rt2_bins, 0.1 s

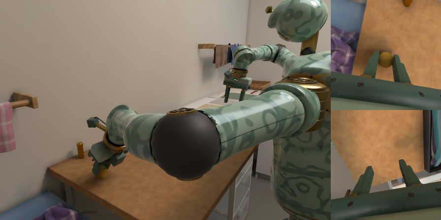R 387 -205 1002, 14 0 -99, 99 -1 14, 55. L 566 413 892, 58 -1 -81, -2 -100 0, 29. Base. Camera 48 774 1238, 58 -77 -26, -80 -60 -1

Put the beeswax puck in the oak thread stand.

0 128 128 128 128 128 128 127 128 128 135 128 128 128 254 128 128 128
